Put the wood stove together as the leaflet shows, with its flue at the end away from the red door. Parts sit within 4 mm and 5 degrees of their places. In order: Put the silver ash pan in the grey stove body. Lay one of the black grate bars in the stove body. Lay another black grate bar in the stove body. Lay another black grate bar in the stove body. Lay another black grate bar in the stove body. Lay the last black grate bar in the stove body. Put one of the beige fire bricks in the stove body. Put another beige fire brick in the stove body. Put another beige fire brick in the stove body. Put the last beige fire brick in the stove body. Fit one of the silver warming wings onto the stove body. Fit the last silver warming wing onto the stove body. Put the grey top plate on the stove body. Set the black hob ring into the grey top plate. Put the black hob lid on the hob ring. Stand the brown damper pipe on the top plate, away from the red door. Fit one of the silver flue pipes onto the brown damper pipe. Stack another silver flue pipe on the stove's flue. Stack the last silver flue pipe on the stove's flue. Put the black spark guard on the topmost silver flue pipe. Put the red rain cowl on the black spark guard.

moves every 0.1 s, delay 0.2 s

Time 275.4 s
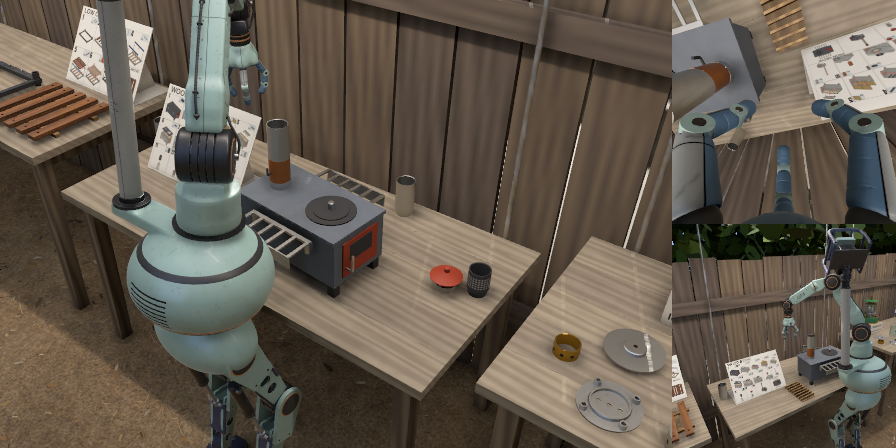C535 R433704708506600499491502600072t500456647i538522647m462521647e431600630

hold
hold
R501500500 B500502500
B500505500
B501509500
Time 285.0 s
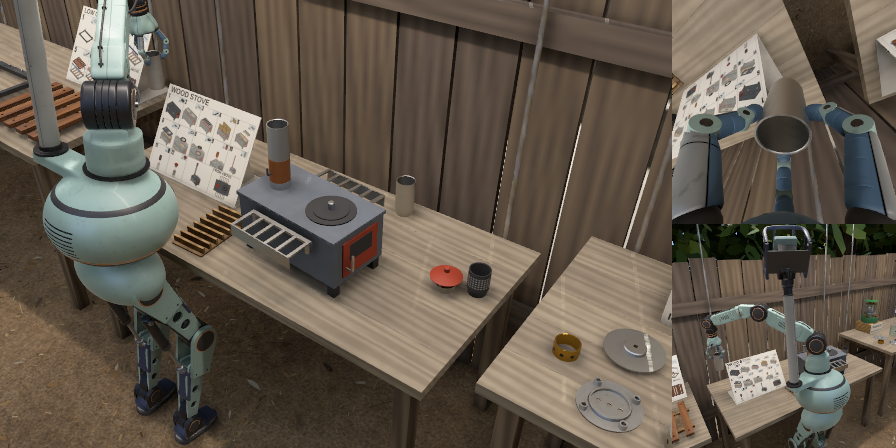C535 R342713806512599498514500599054t500465646i530518646m469518646e348635722

R510441487
R518446478499501500500
R527456467
R534469459
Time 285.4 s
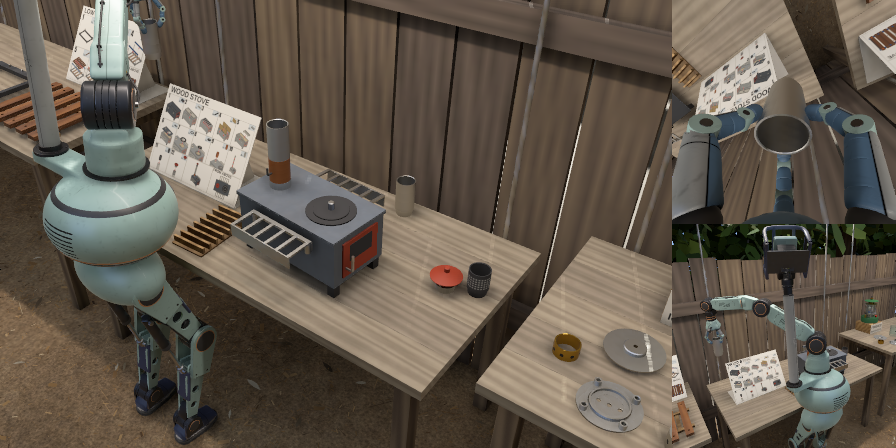C535 R344686804512599499514500599054t500465646i530518646m469518646e349627718

R538482454500501500500
R540492452i473483487m528482486
R541497451499501500500
R541499452
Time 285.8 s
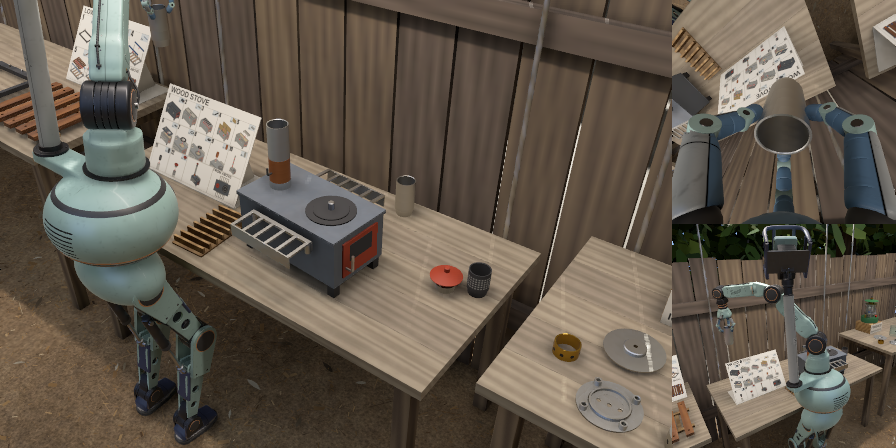C535 R358672787511599499516500599054t500465646i530518646m469518646e357607701

R541500451
R540500451499501500500
R541499451
R541499451
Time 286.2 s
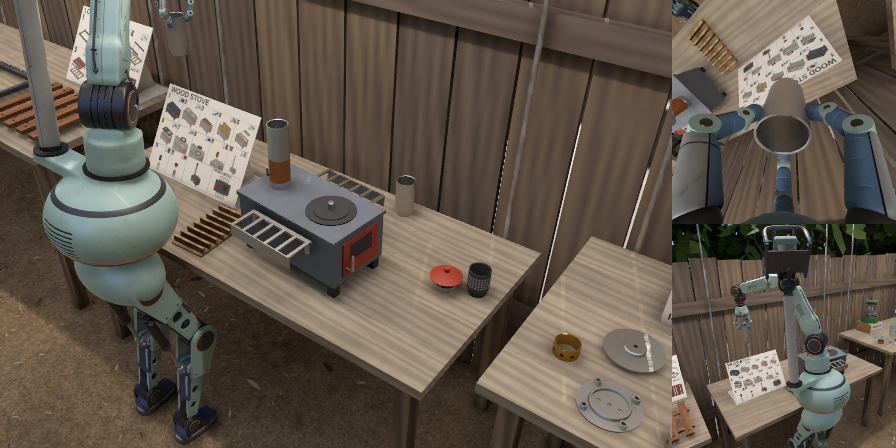C535 R376671766511599498516500599054t500465646i530517646m469517646e364594681

R541499451
R540500452499501500500
R541500452
R542499451499501499500
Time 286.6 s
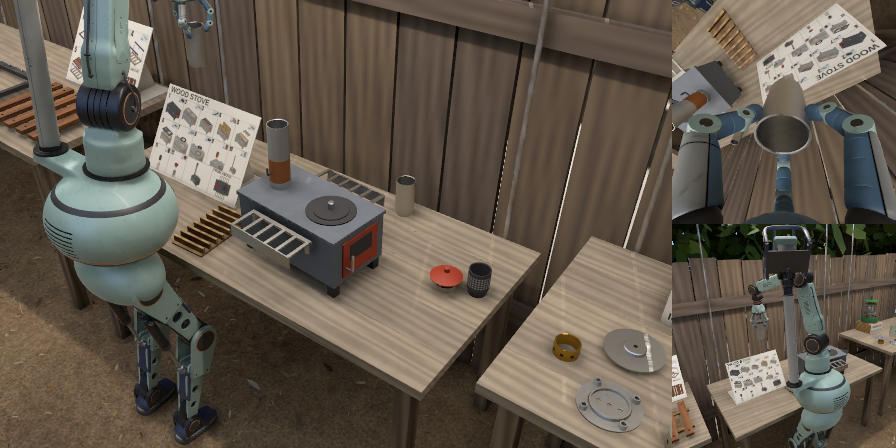C535 R394671744510599498517500599054t500465646i530517646m469517646e367588663

R542499451499501499500
R541500451
R541500452499501499500
R542499451
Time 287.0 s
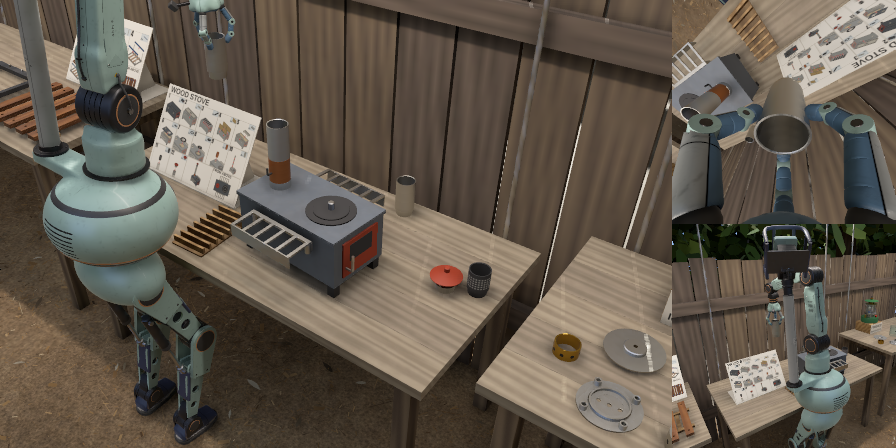C535 R413671723510599498519500598054t500465646i530517646m469517646e365586650

R542499452499501500500
R542499452
R542500452499501499500
R542501452
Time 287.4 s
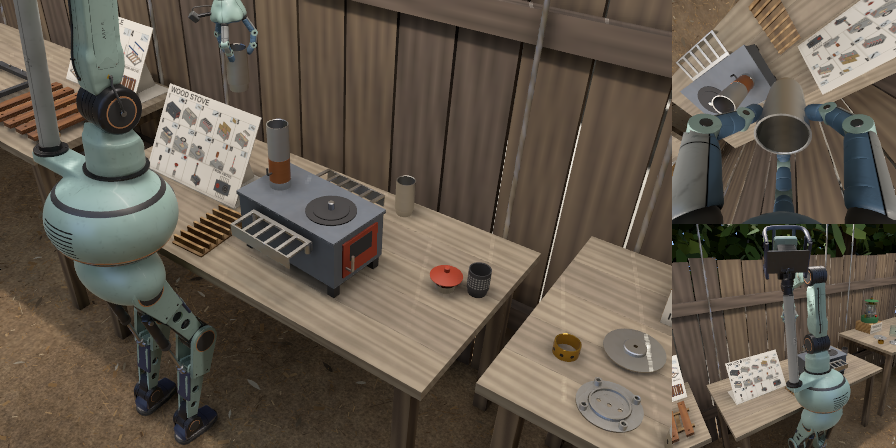C535 R430671701510600498520500598054t500465646i530517646m469517646e362585646

R541504453499501499500
R539508456
R529512468499501500500
R518514481
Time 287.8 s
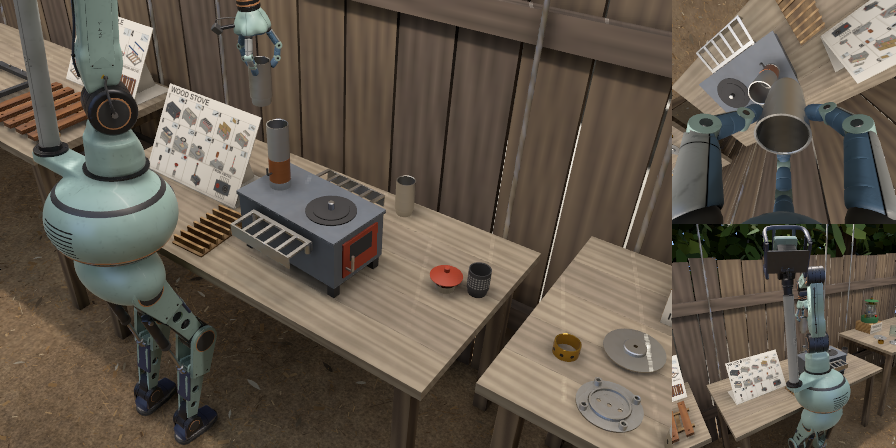C535 R448672680510599498521500598054t500465646i530517646m469517646e365585648

R509509492
R503503498
R501500500
hold
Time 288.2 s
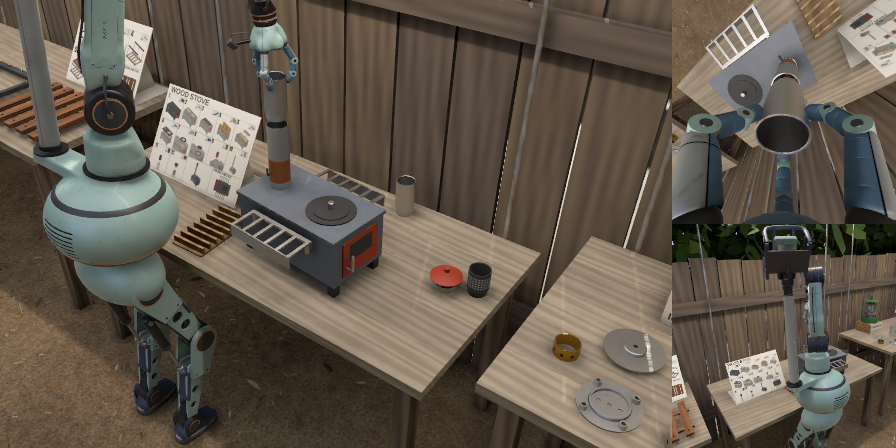C535 R457677670509600498522500598054t500465646i530517646m469517646e371586649

hold
R500502500
R500504499
R500505499
R500505499
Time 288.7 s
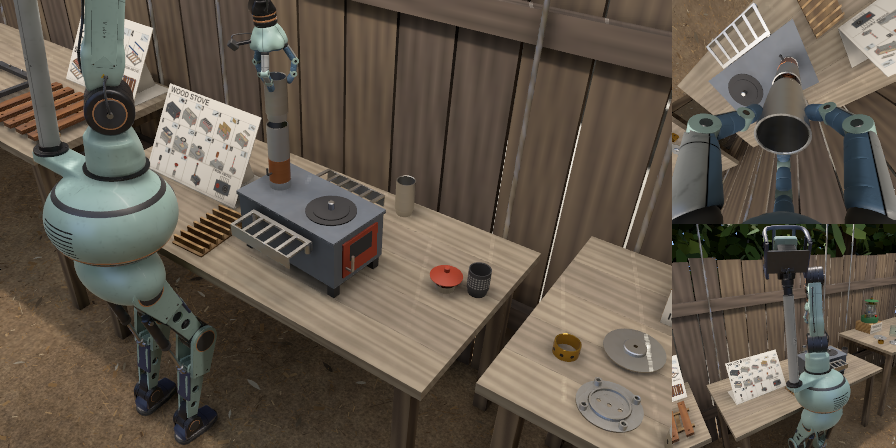C535 R457677670510599497522500598054t500465646i530517646m469517646e371586649

R500505500
R500504500
R500504500
R500505500
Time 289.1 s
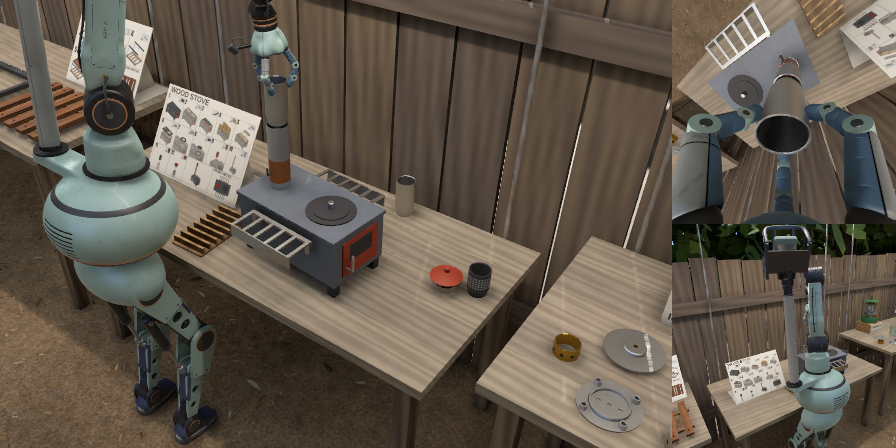C535 R457680670510599497522501598054t500465646i530517646m469517646e372586650

R500505500
R500505500
R500505500
R500505500
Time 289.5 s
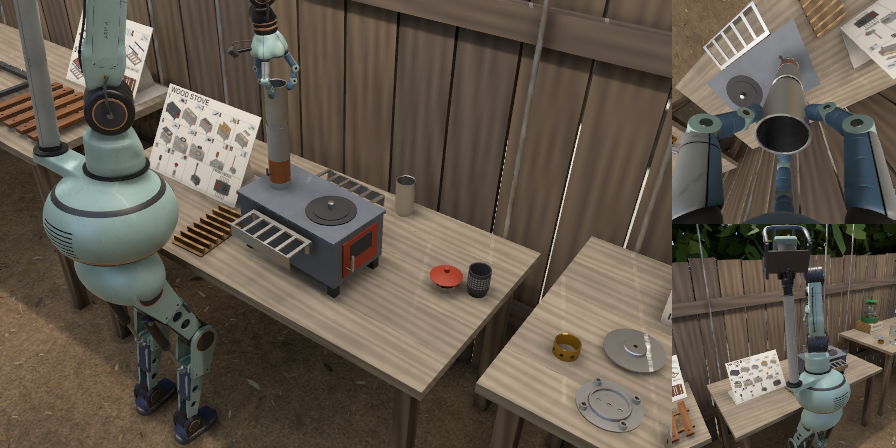C535 R457682670510599497522500598054t500465646i530517646m469517646e372587650

R500505500
R500505500
R500505500
R500504500
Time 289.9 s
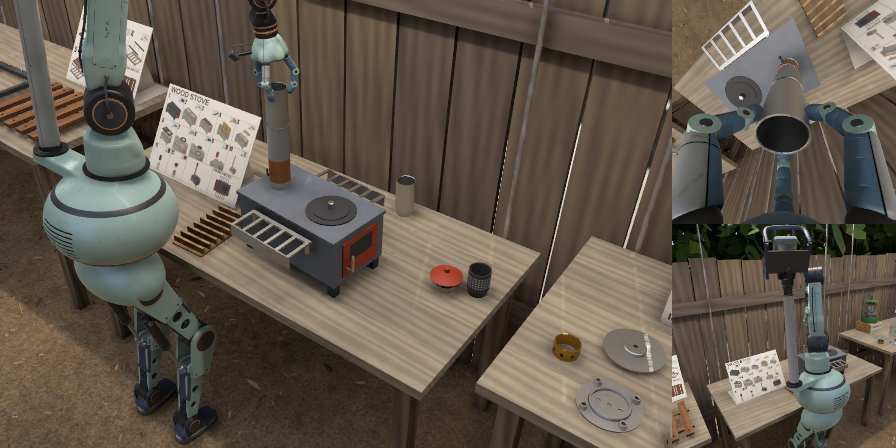C535 R457684670510599497522500598054t500465646i530517646m469517646e373587650

R500502500
Ri474482487
hold
hold
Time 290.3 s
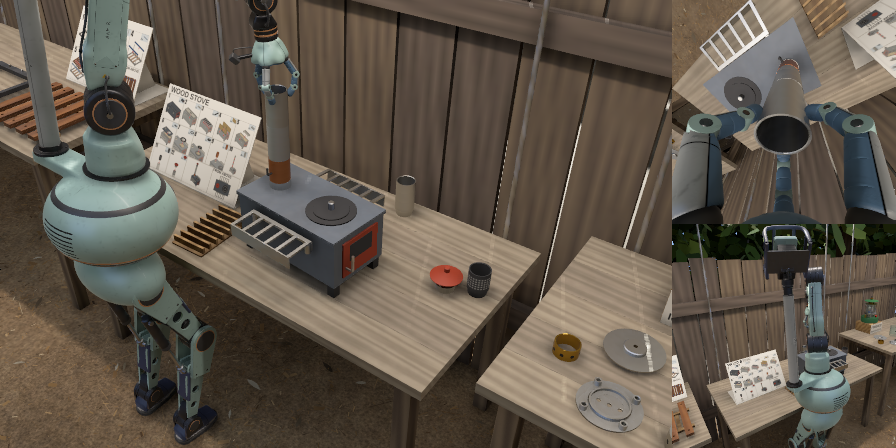C535 R457686670510599497522500598054t500465646i530517646m469517646e374587650

R500501500t500512497i486491495m515491495
Rt500501500i499500500m500500501
Rt500498500i502501500m498501500
Rt500496500i503502500m497502500
Rt500491500i508505500m493504500
Rt500491500i509505500m492505500
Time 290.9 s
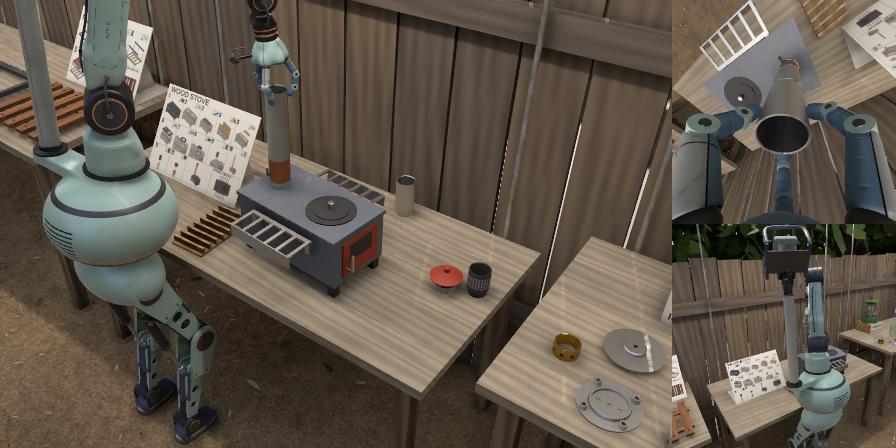C535 R457686670510599497522500598059t500462646i532518646m467518646e374587650

Rt500495500i506503500m495503500
hold
R500493500
R499482500
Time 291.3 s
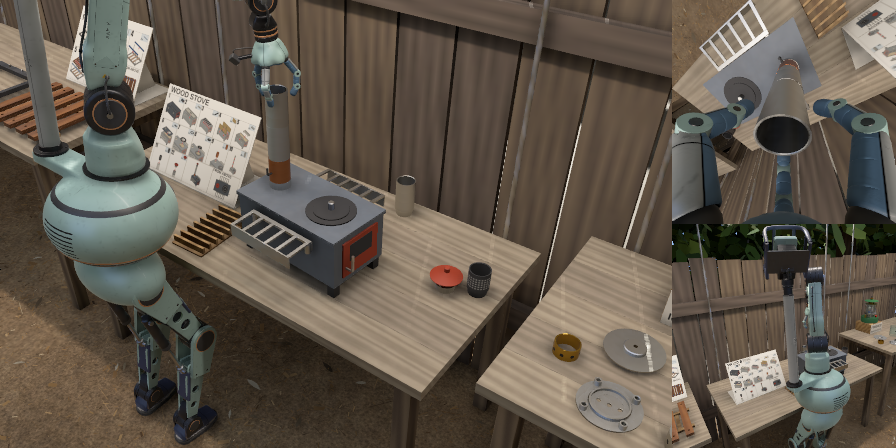C535 R457686670510599497522500598075t500454646i540523646m460522646e374587650

R499475500
R500475500
R501481500
R500492500
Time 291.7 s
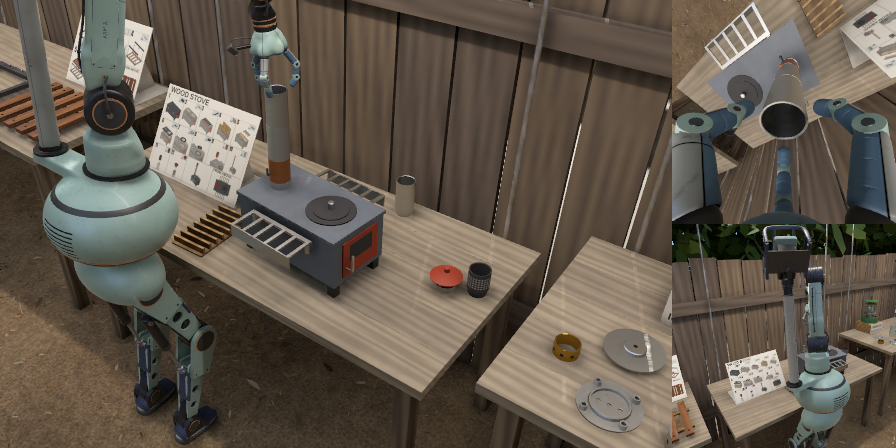C535 R457678670510599497522500598075t500454646i540523646m460522646e371586649

hold
hold
R502492508t500495500i504503500m496503500
R504485518
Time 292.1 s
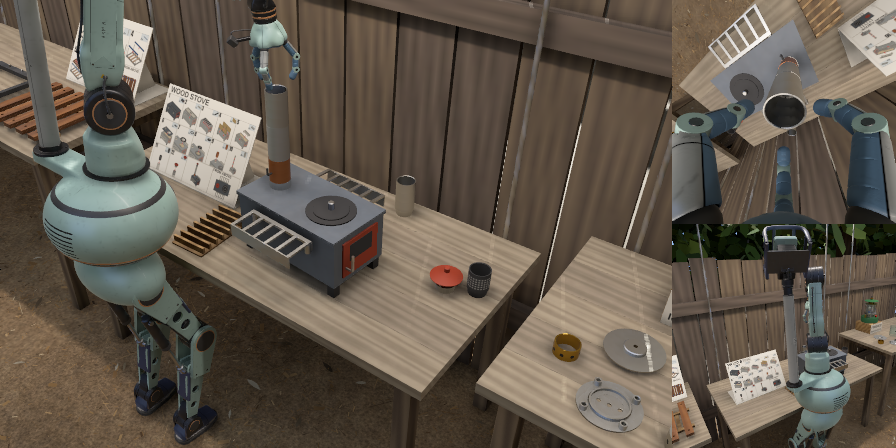C535 R457675670510599497522500598075t500454646i540523646m460522646e370586649

R508485534500499501500
R512490547
R514496555501499501500
R513503556501498502500
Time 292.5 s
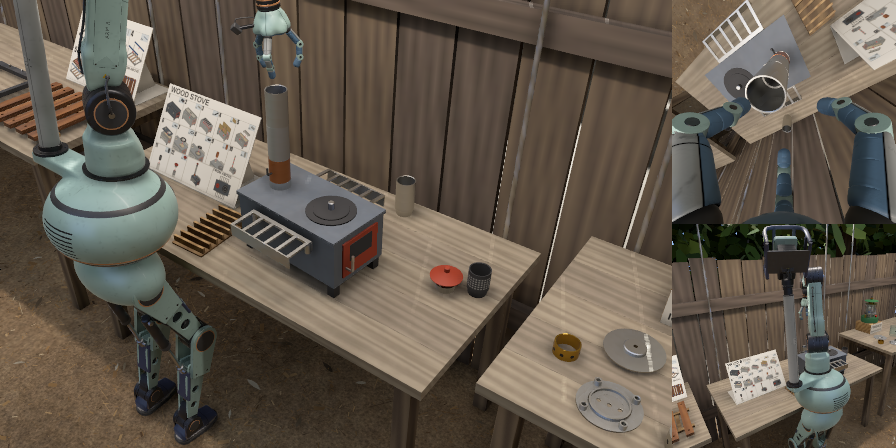C535 R459669681509600497521501598084t500450646i543525646m457525646e373587651

R512515554
R512528549501499501500
R509541538502499501500
R506550527502499501500
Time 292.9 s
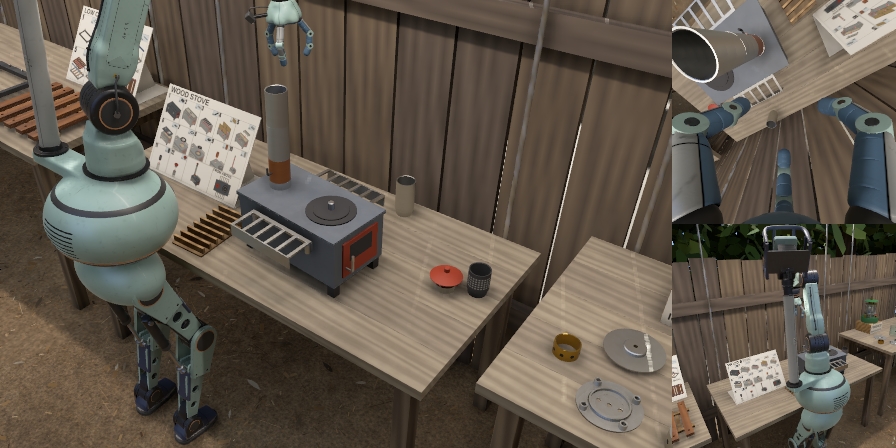C535 R464673704507600497519502598085t500449646i543525646m457525646e385591660

R504553516
R502551508501499500500
R501540503501499500500
R500526501
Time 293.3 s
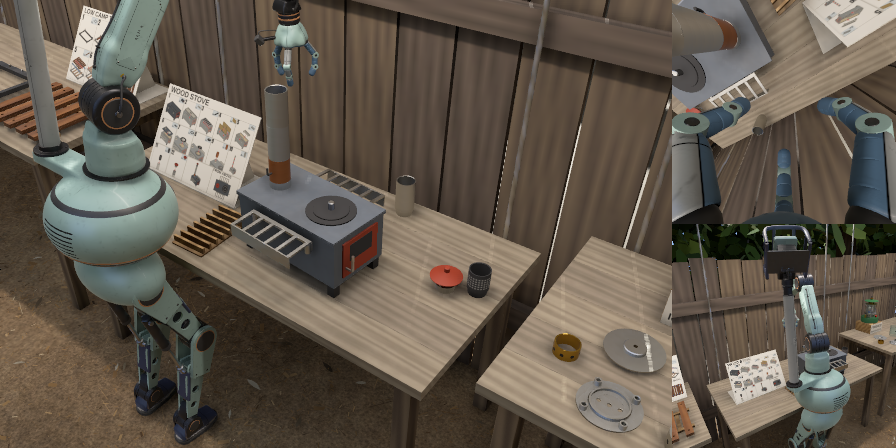C535 R467692715505600498518501598085t500449646i543525646m457525646e396598670

R500513500
R500504499
hold
hold
